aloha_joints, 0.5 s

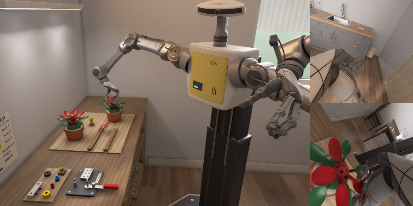R joints 41 100 -107 64 -28 79 -31, 281 -701 168, 30 23 -93, -82 56 -13, 25, tips 14 22 135, 26 77 136, 6 48 125, -11 69 132. L joints 1 75 48 130 -114 100 -72, 457 450 548, 68 -37 -63, -37 -92 13, 104, tips 9 10 133, 25 -112 135, 6 -113 135, -11 -113 131. Torso joints 833. Base. Camera 986 729 785, -56 -74 -37, -80 60 2
[0.017, 1.301, 0.846, 2.274, -1.984, 1.743, -1.255, 1.00, 0.009, 0.010, 0.133, 0.025, -0.112, 0.135, 0.006, -0.113, 0.135, -0.011, -0.113, 0.131, 0.722, 1.740, -1.870, 1.114, -0.492, 1.373, -0.549, 0.24, 0.014, 0.022, 0.135, 0.026, 0.077, 0.136, 0.006, 0.048, 0.125, -0.011, 0.069, 0.132, 0.833, 0.000, 0.000, 0.000]

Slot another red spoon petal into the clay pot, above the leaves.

[0.017, 1.301, 0.847, 2.275, -1.984, 1.743, -1.256, 1.00, 0.009, 0.010, 0.133, 0.025, -0.112, 0.135, 0.006, -0.113, 0.135, -0.011, -0.113, 0.131, 0.744, 1.770, -1.855, 1.132, -0.522, 1.399, -0.534, 0.21, 0.014, 0.025, 0.134, 0.025, 0.078, 0.135, 0.006, 0.048, 0.125, -0.011, 0.070, 0.131, 0.833, 0.000, 0.000, 0.000]
